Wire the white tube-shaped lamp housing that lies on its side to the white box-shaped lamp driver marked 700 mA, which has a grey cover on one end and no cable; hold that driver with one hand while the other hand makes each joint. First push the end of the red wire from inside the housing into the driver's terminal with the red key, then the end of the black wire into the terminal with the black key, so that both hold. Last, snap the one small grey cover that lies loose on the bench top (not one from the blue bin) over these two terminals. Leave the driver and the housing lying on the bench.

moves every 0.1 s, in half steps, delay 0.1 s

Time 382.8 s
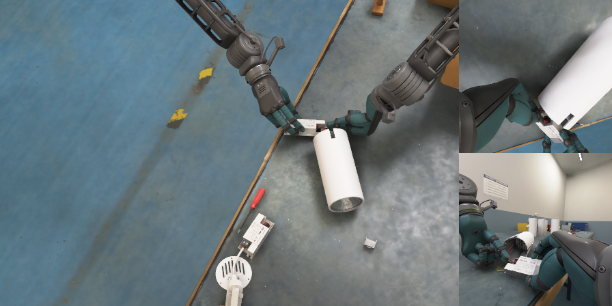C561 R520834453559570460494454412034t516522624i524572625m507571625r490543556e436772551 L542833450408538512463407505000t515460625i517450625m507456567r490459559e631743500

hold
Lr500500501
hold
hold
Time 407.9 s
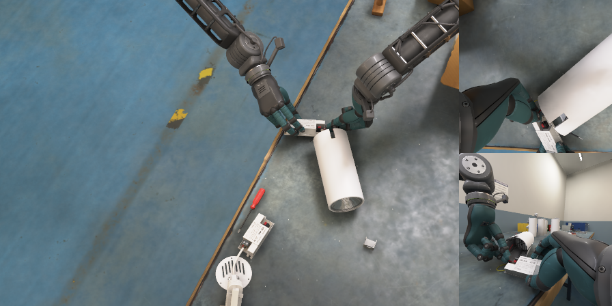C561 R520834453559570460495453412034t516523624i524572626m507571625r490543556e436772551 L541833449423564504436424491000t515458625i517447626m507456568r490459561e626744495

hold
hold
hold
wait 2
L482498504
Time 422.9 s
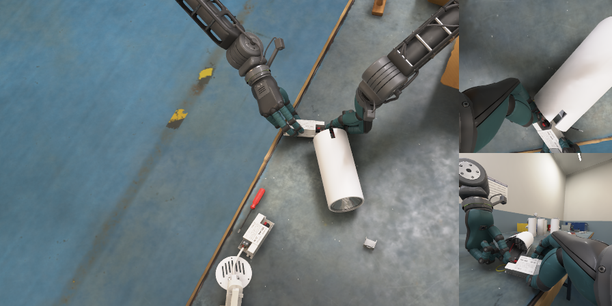C561 R519834453559569459494453412034t515523624i524572625m507572625r490543556e437772551 L541834449419558509442418503000t515458624i517449626m507456569r490459561e628744496

hold
hold
hold
hold
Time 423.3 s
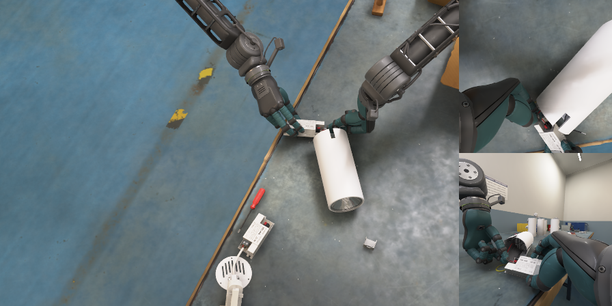C561 R519834453559569459494453412034t515523624i525572625m507572625r490543556e437772551 L542834449419558509442418503000t515459624i517449626m507456569r490459561e628743496

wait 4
L504500501
hold
hold
hold
L497500503
L491500503
L491500503
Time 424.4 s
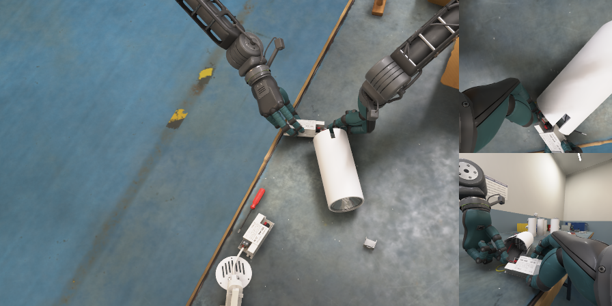C561 R519834453559569459494453412034t515523624i525572625m507572625r490543556e437772551 L542834449419558509442418503000t515459624i517449626m507456569r490459561e628743496

L496500501
hold
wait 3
L498502501
hold
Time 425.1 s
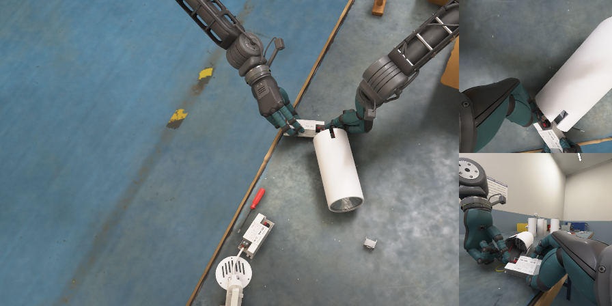C561 R519834453559569459494453412034t515523624i525572625m507572625r490543556e437772551 L541834449419558509442418503000t515458624i517449626m507456569r490459561e628744496

hold
L499500503
hold
hold
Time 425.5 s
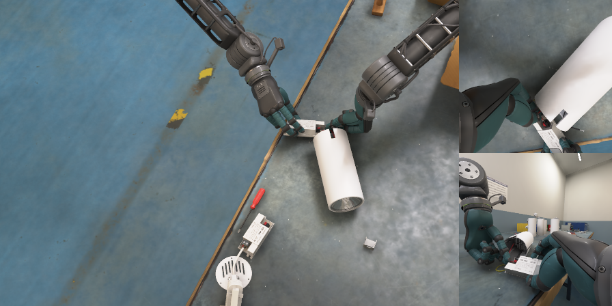C561 R519834453559569459494453412034t515523624i525572625m507572625r490543556e437772551 L540834450419558509442418503000t515458624i517449626m507456569r490459561e627744496

Rt497531490 Lt500497499i500504499
Lt501502500i500499500m500500502r500501502
Lt500507500i499493500m500500505r500501505
Lt500508500i498488501m500500505r500501505
Lt501508500i499490499
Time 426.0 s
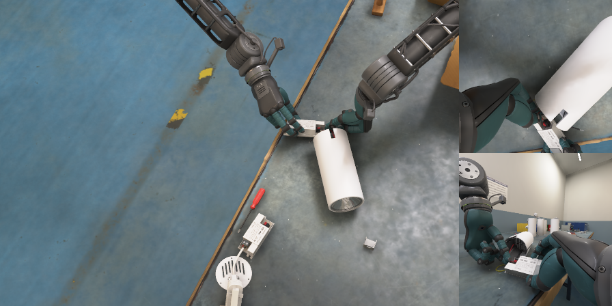C561 R519834453559569459494453412034t515523624i525572625m507571625r490543556e437772551 L540834450419558509442418503000t515460624i517448626m507456571r490460562e627744496

Lt500505500i499494499
Lt500502500i500499499
Li500501500
Lt500499500
hold
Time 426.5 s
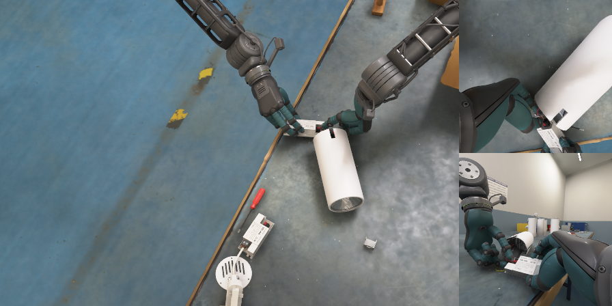C561 R519834453559569459494453412034t515523624i525572625m507571625r490543556e437772551 L540834450419558509442418503004t515467624i516439625m507456574r490460566e627744496

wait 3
L503500501
hold
L503500501
hold
hold
L506498500
Rt498531490i497480494 L511494501
L516490499
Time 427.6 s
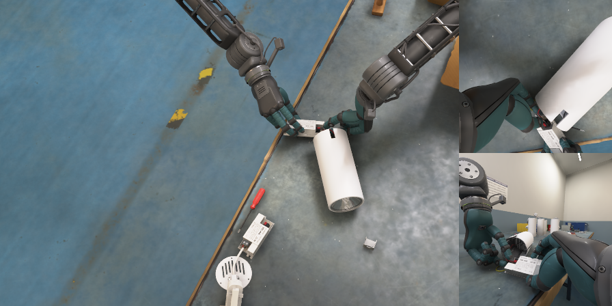C561 R519834453559569459494453412034t515523624i525572625m507571625r490543556e437772551 L541834449419558509442418503003t515467624i516440625m507456574r490460566e628744496

L519486500
L525484498
L529482499
L527482497
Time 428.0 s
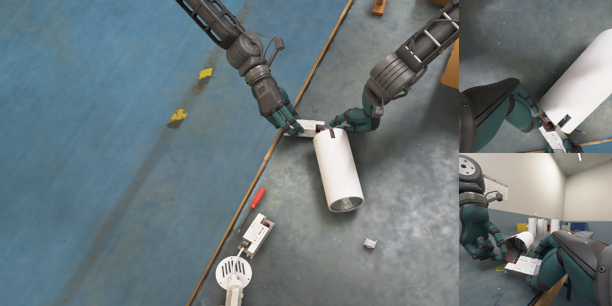C561 R519834453559569459494453412034t515523624i524572625m507571625r490543556e437772551 L546831449419558509442418503003t515467624i516440625m507456574r490460566e631740498

L521484499500502500500
L513492500
hold
hold
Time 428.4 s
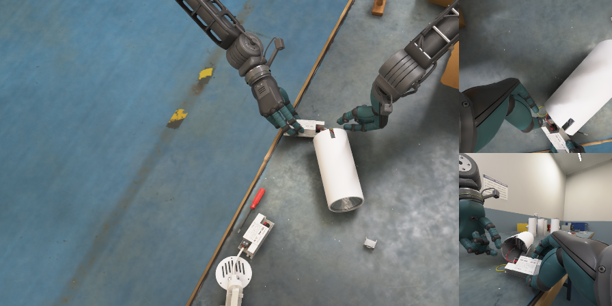C561 R519834453559569459494453412034t515523624i524572625m507571625r490543556e437772551 L549829449419558510442419504003t515467624i516440625m507456574r490460566e633737498

hold
R499506504
R499502503503500501500
R497502499511502501500
R498502494523500499500
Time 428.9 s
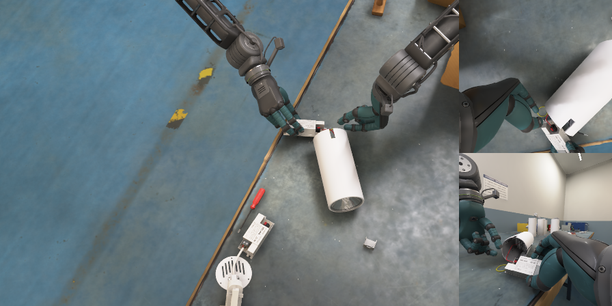C561 R519834453559570460494455411034t514522624i524572625m507571625r490543556e436771550 L549829449419558510442419504003t515467624i516440625m507456574r490460566e633737498

R499504490531498498500t500532490
R498506488535498499500
R498506488535500499500
R499508490535500499500
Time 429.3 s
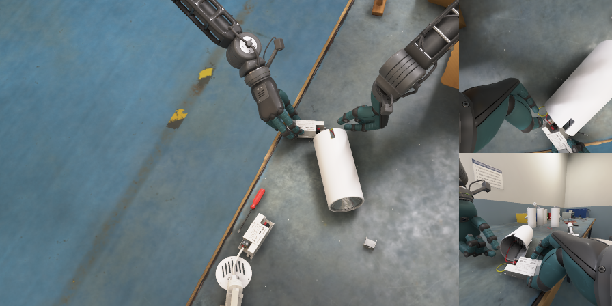C561 R519835451561576476493475404034t513522624i524571625m507571624r490543556e434760540 L549829449419558510442418504003t515467624i516440625m507456574r490460566e633737498

R499508490534498499500
R499508492531498498500t502532489i498482495m499484494
R498508494523500499500
R499508496515500499500
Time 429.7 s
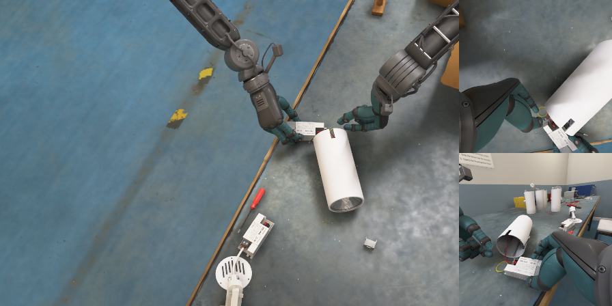C561 R519835450563578493493497400034t513522624i524570625m507571624r490543556e438748529 L549829449419558510442418504003t515467624i516440625m507456574r490460566e633737498

R499508498507500502500
hold
R499506503t503533489i498483495
hold
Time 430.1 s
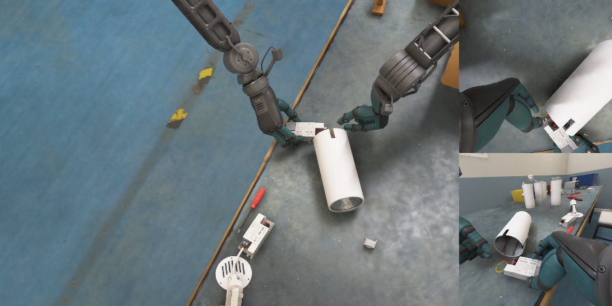C561 R519835449563578497493501400034t513521624i524570625m507570624r490543556e440745527 L549829449419558510442419504003t515467624i516440625m507456574r490460566e633737498

hold
hold
R500500500500500500500t503532490i498484496m499485495
hold
hold
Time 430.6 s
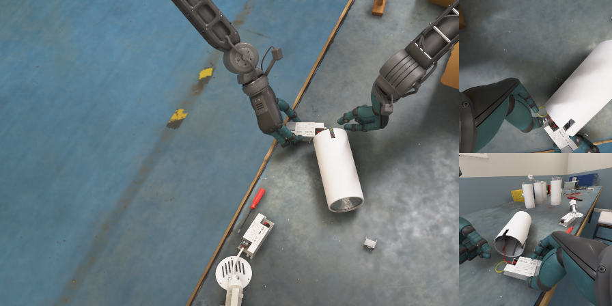C561 R519835449563578497493501400034t513521624i524570625m507570625r490543556e439745527 L549829449419558510442418504003t515467624i516440625m507456574r490460566e633737498

Rt504533489m499485494
R500500500
hold
hold
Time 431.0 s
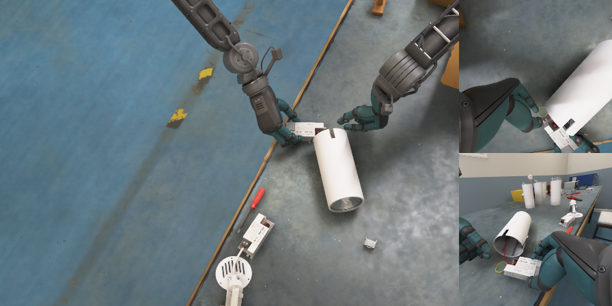C561 R519835449563578497493501400034t513521624i524570625m507570625r490543556e439745527 L549829449419558510442418504003t515467624i516440625m507456574r490460566e633737498

Rt505533489
hold
Rt503517496i499492498m499492497
Rt499500500i500499500m500499500
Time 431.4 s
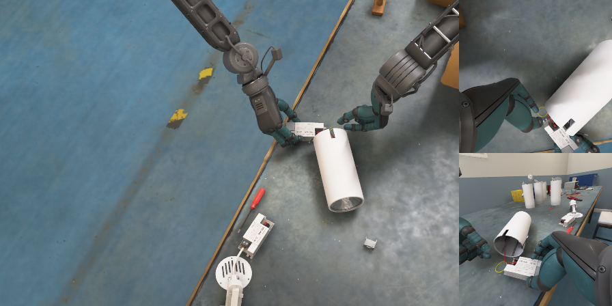C561 R519835449563578497493501400034t514521624i524570625m507570625r490543556e439745527 L549829449419558510442418504003t515467624i516440625m507456574r490460566e633737498

Rt500498500i500502500m500502500
Rt500496500i500504500m500504500
Rt500491500i500511500m500511500r500499502
Rt501488499i500513500m500513500r500499505
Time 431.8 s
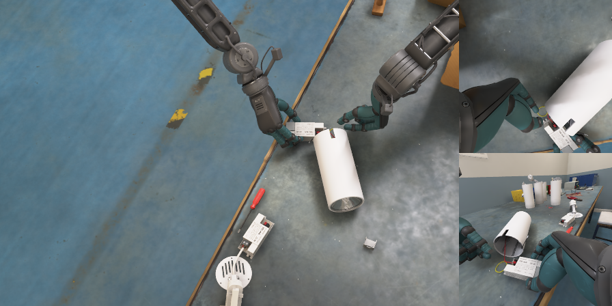C561 R519835449563578497493501400044t513516624i524575625m507575625r490543556e439745527 L549829449419558510442418504003t515467624i516440625m507456574r490460566e633737498

Rt501493500i500509500m500508500r500499505
Rt501498500r500499505
Rr500499505
Rr500499504
